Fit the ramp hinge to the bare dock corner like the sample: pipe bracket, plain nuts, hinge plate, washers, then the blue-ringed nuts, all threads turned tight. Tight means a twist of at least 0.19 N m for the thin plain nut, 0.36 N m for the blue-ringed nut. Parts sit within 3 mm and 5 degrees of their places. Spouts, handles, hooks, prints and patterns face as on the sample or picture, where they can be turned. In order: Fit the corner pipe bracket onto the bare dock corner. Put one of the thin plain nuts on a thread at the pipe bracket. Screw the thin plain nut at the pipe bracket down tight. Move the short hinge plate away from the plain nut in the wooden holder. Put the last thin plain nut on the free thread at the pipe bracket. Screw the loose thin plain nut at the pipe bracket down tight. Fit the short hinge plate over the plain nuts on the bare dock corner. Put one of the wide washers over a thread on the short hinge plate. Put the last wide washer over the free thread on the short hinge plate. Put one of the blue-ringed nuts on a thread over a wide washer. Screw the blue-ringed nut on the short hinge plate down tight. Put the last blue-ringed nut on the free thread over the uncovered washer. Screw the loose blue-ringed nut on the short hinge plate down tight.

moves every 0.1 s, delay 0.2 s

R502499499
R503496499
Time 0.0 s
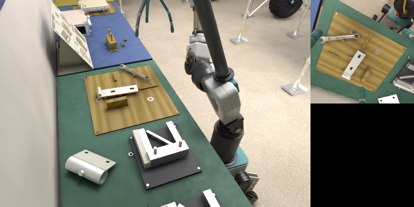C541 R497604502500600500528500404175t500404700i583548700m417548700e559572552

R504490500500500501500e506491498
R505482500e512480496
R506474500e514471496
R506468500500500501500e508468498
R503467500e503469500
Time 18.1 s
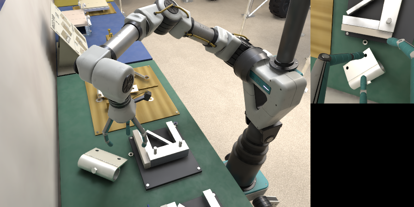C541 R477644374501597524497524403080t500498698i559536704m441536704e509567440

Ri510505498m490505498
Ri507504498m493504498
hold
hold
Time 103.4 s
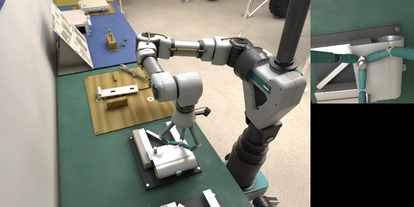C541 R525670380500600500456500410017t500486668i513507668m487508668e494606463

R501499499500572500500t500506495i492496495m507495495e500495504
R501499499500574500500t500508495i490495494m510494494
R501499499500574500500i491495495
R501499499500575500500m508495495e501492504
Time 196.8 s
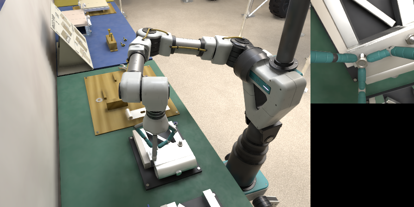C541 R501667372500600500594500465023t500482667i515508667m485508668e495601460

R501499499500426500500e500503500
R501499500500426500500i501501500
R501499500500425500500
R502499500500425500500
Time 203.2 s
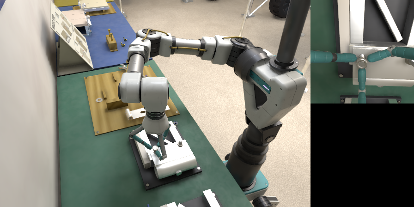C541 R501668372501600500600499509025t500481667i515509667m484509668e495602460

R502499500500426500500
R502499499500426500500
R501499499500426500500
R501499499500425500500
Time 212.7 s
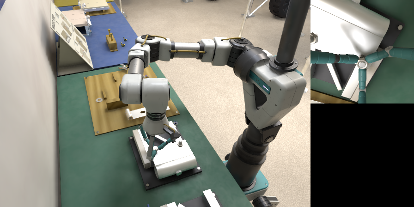C541 R501668372500600500400500499015t500487666i512507667m488508667e494607459

R501498500500575501500t500507497m508495496
R502498500499575501500e501495503
R502498500499575501500
R502498500499574500500
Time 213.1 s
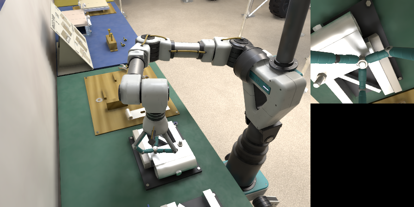C541 R501668371500600501437499577014t500487667i512506667m488507666e494607459

R502499500500574500500
R502499500500574500500
R502499500500575500500
R502499500500575500500
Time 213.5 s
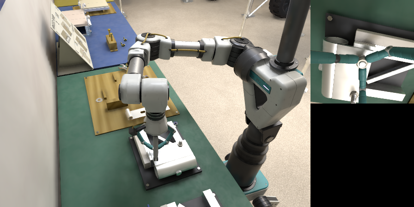C541 R501668372500600500520500598014t500487667i512506667m489507667e494605460

R502499500500575500500e500495501
R502499500500574501500
R502498499500574501500
R502498499500574500500
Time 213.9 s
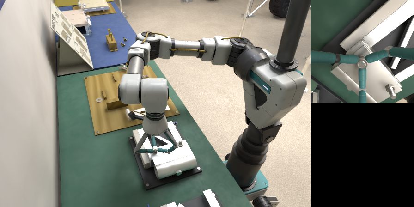C541 R501668372500600500589500545014t500487667i512506667m488507667e494604460

R502499499500575500500
R502499499500575500500
R502498499500575500500
R502498499500570500500
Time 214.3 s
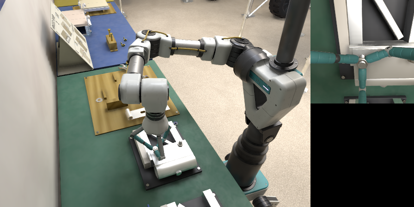C541 R501668372500600500591500458014t500487667i512506667m488507667e494602460

R502499499500549501500
R502499499500526501500
hold
hold
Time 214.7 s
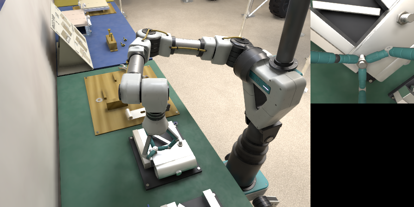C541 R501668372500600500547500412014t500487667i512506667m488507667e495601460

hold
R502498499500496500500t500505497i493497497m506496497
R502498499500491500500t500502499i498499499m502499499
R502498499500476500500t500499500i501500500m500501500e500500501
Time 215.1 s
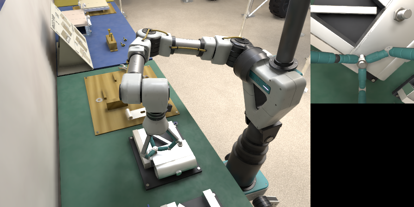C541 R501668372500600500546500411014t500487667i511506667m488507667e495601460

R501499499501459500500t500499500i501500500m499501500
R501499499501443500500t500499500i502501500m499501500
R501499499501433500500t500498500i502501500m498501500
R501499500500428500500t500497499i503502499m498502499
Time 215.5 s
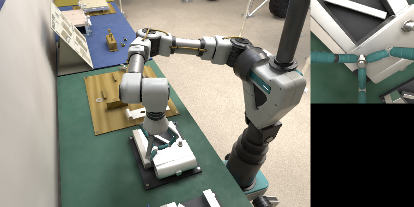C541 R501668372500600500578500438018t500484667i513507667m486508667e495601460

R501499500500426500500t500497499
R501499499500425500500m499501500
R501499499500425500500i501501501
R501499499500425500500t500500501
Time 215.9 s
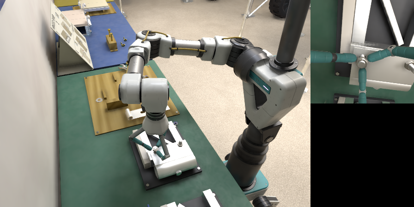C541 R501668372500600500598500520024t500481667i516509667m484510667e494604460

R501499500500426500500e500503502
R501499500500426500500
R502499500500426500500
R502499499500426500500
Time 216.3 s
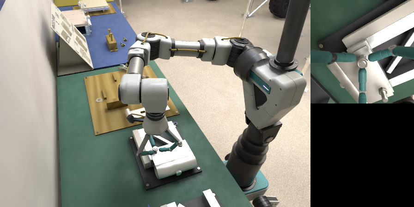C541 R501668372500600500546499589025t500481667i516509668m484510667e494605459

R501499499500425500500
R501499499500425500500
R501499500500425500500
R501499500500426500500
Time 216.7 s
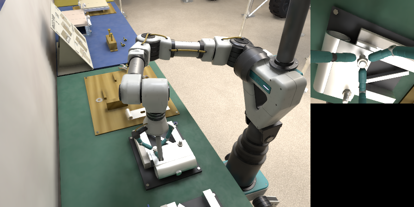C541 R501668372500600501459500591025t500481667i516509668m484510667e494606459

R501499500500426500500
R501499499500426500500
R501499499500426500500
R501499499500425500500
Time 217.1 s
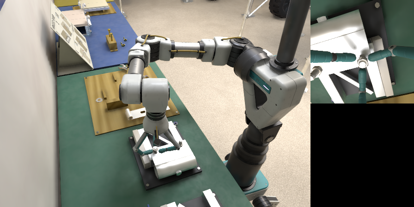C541 R501668372500600500403500525025t500481667i516509668m484510667e494608459

R501499499500425500500e500501501
R501499500500425500500
R501499500501430500500
R502499500501451500500
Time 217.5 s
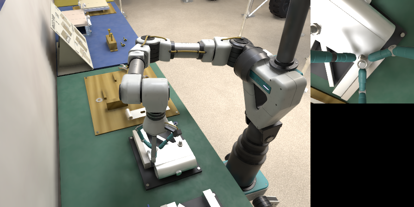C541 R501668372500600500420500440025t500481667i516509668m484510667e494608459

R502499499500474500500
hold
hold
hold
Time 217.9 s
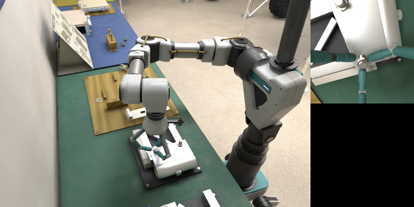C541 R501668372500600500454500411025t500481667i516509668m484510667e494608459

R501499499501503500500t500503500i498499500m502498500
R501499499501509500500t500505500i496497500m504497500
R501499499500524500500t500505500i496497500
R501499499500541500500t500505500i496498500m504498500
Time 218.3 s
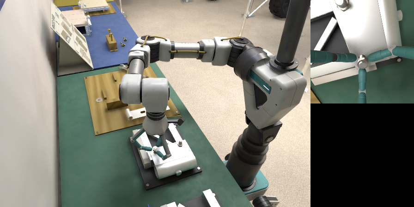C541 R501668372500600500451500413020t500484667i515508668m486508667e494608459

R501499500500557500500t500501500i499500500m501500500
R501500499500567500500t500503498i496498498m504497498
R501500499500572501500t500506495i492496495m507495495
R501500500500574501500t500508495i490494494m509494494e500496502
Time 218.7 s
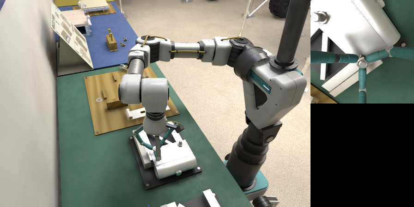C541 R501668372500600500410500455017t500486668i513507668m487508668e494608459

R501499500500575501500
R501499500500575500500i491495495
R501498500500575500500
R501499500500575500500
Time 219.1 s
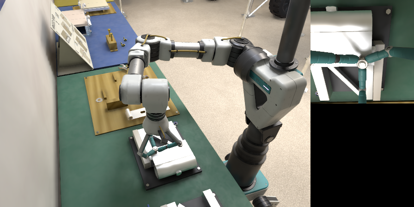C541 R501669372500600500409500542014t500487666i512506667m488507666e494607459

R501499500500574500500
R502499500500574501500
R502499500500574501500
R502499500500575501500e500496502
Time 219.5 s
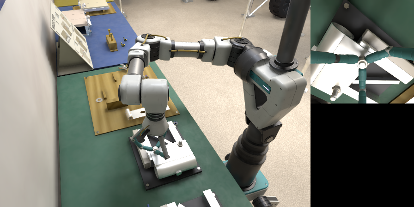C541 R501669372500600500476500597014t500487667i512506667m488507666e494606459

R502499500499575500500
R502498500499575500500
R502498499500574500500
R502498499500574500500
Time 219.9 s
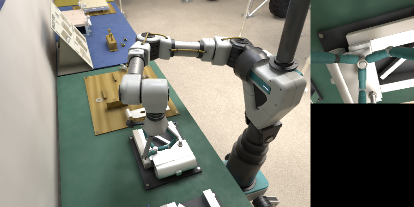C541 R501669372500600500561500579014t500487667i512506667m488507666e494605460

R502499499500574500500
R502499499500575501500e501494502
R502499499500575501500
R502498499500575500500
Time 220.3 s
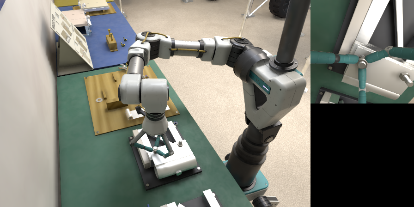C541 R501669372500600500600500502014t500487667i512506667m488507666e494604460

R502499499500574500500
R501499499500570500500
R501499499500549500500
R501498499500526500500
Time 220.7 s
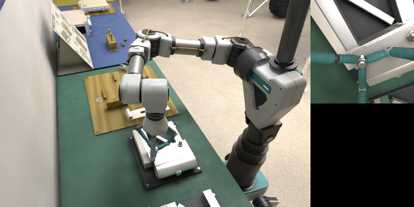C541 R501669372500600500565500424014t500487667i512506667m488507666e495602460

Rt500506497i493496496m507496497
Rt500504498i494497497m505497498
hold
Rt500504498i495498497m504497498
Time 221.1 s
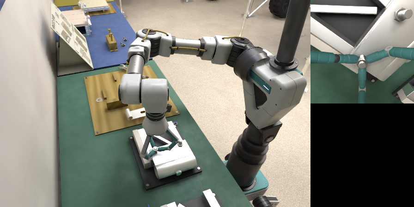C541 R501669372500600500546500411015t500486667i512506667m488507667e495602460

R501499499500497500500t500501499i498499499m502499499
R501499499500491500500t500499500i501500500m500501500
R501499499500476500500t500499500i501500500m499501500
R501499500500459501500t500499500i501501500m498501500
R502499500500443501500t500498500i502501500m498501500
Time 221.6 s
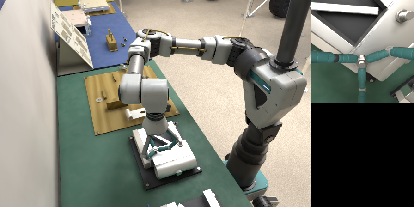C541 R501669371500600500555499417018t500485667i513507667m487508667e495602460

R502499500501433500500t500497500i503501500m498501500
R501499499501428500500i502501500
R501499499500426500500e500502500
R501499499500426500500m499501500
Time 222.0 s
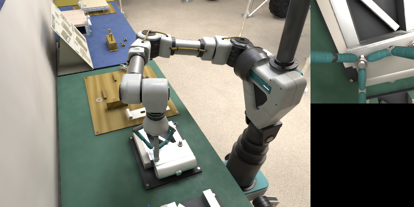C541 R501669372500600500597500476023t500482667i516508667m485509667e494603460

R502499500500426500500i501501500
R502499500500426500500
R501500500500425500500
R501499500500425500500
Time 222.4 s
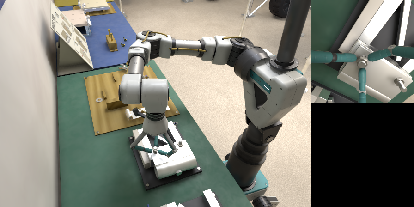C541 R501669372500600500580500560025t500481667i517509668m484510667e494604460

R501499499500425500500
R501499499500426500500
R501499499500426500500
R501499500500426500500
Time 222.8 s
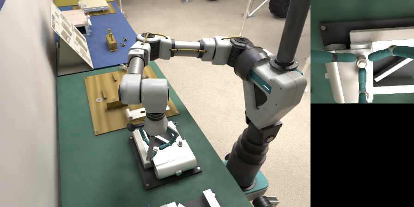C541 R501669372500600500502500600025t500481667i517509668m484510667e494606459

R501499499500425500500
R501499499500425500500
R501499499500426500500
R501499500500426500500
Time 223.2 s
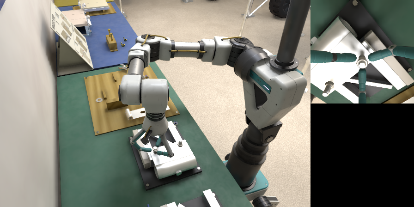C541 R501669372500600500423500564025t500481667i517509668m484510667e494607459

R502499500500426500500
R501499500500425500500
R501499499500425500500
R501499499500425500500
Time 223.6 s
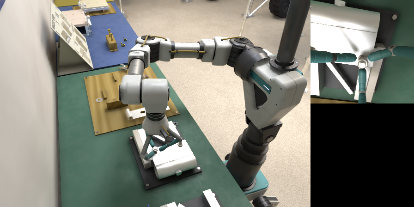C541 R501669372500600500402500480025t500481667i517509668m484510667e494608459

R502499499500430500500e500500501
R502499499500451500500
R501498500500475500500
R501499499500492500500
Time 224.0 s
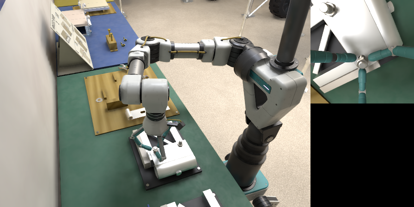C541 R501669372500600500447500415025t500481667i517509668m484510667e494609459

hold
R501499499
Rt500502500i497499500m502499500
R501499500501503500500t500505500i495498500m504497500
R501499500500508500500
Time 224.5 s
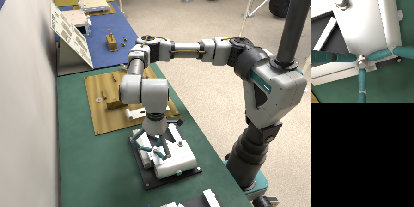C541 R501669371500600500453500411025t500481667i517509668m484510667e494608459

R502499499500524500500t500505500i496497500m504497500
R502499499500541500500t500501500i499499500m501500500
R501499499500557500500t500503498i496497497m504498498
R501500499500567500500t500506496i492496495m508495495
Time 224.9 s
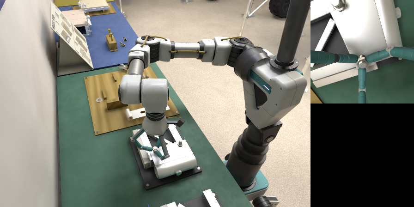C541 R501669372500600500439500420016t500486668i513507668m487507668e494608459

R501499500500572501500t500508495i490495494m509494494
R501499500500574501500
R501499499500574500500i491495495
R501499499500575500500e500496501
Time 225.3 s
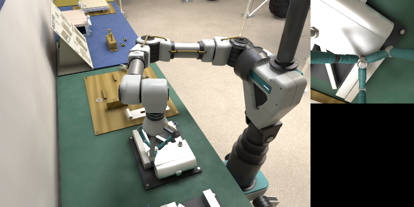C541 R501669372500600500401500487014t500487667i512507667m488507667e494608459

R501499500500575500500
R501498500500575500500
R501498500500574500500
R501499500500574500500
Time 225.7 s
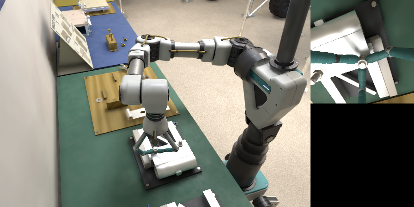C541 R501669372500600500428500570014t500487666i512507667m488507667e494607459

R502499500500575500500
R502499500500575500500
R502499500500575500500
R502499500500574500500e500495501
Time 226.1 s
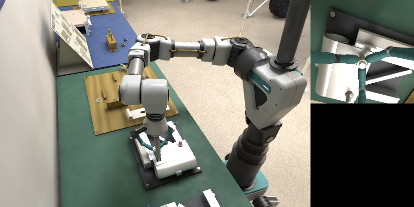C541 R501669372500600500510500600014t500487666i512507667m488507667e494606460

R502499500500574501500
R502499500500574501500
R502498499500575500500
R502498499500575500500
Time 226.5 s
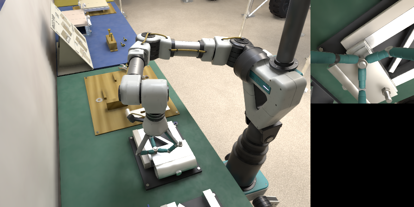C541 R501669372500600500584500555014t500487666i512507667m488506666e494604460

R502499499500575500500
R502499499500574500500
R502499500500574500500
R501498500500570500500e501494502
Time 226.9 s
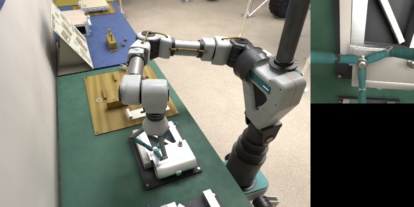C541 R501669372500600500595500468014t500487666i511507667m488506666e494603460

R501498499500550501500
R501498499500526501500
hold
hold
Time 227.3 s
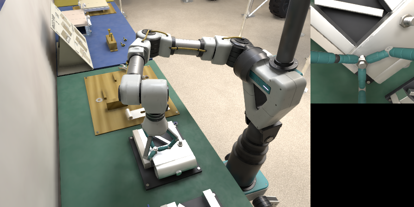C541 R501669372500600500549500413014t500487666i511507667m488507667e495601460

hold
R502498499500497500500t500505497i494497497m506496497
R502498499500492500500t500502499i498499499m502499499
R502498499500476500500t500499500i501500500m500501500
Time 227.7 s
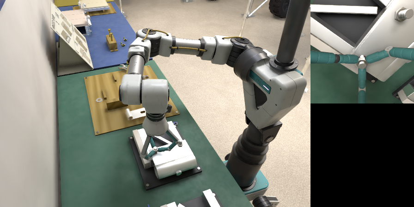C541 R501669372500600500546500411014t500487666i511507667m488507667e495601460

R501499500500459500500t500499500i501500500m499501500
R501499500500443500500t500498500i502501500m499501500
R501499500501433500500i502501500m498501500
R501499499501428501500t500497499i503502499m498502499
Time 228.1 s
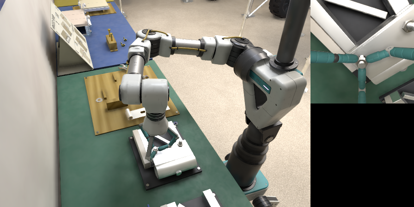C541 R501669372500600500578500438018t500484667i513508667m486507667e495603460

R502499499500426500500
R502499499500425500500t500499500i502501500
R501499500500425500500m499500501
R501499499500425500500t500500501
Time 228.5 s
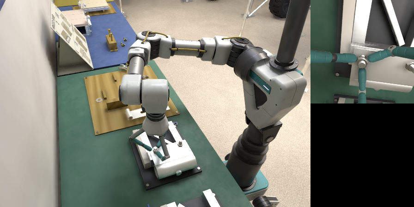C541 R501669372500600500598500520024t500482666i516510667m484509666e494604460

R501499499500426500500t500499501
R501499499500426500500
R501500500500426500500e500502502
R502499500500425500500
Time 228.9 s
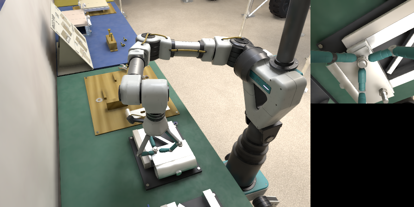C541 R501669372500600500546500589025t500481667i516510667m483509667e494606459

R502499500500425500500
R501499499500426500500
R501499499500426500500
R501499499500426500500
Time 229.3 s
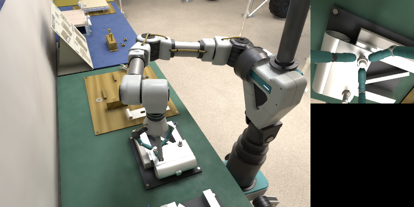C541 R501669372500600500459500591025t500481667i516510667m483509667e494607459

R501499500500425500500
R501499500500425500500
R501499499500426500500
R501499499500426500500
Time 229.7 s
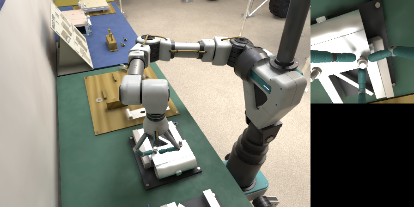C541 R501669372500600500403500525025t500481667i516510667m483509667e494608459

R501499499500426500500
R501499500500425500500
R501499500500429500500
R502499499500450500500
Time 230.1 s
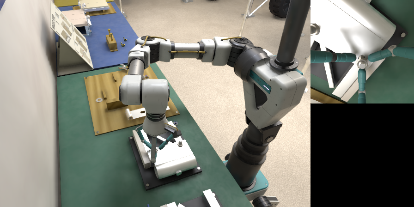C541 R501669372500600500420500440025t500481667i516510667m483509667e494609459

hold
hold
hold
R501499500
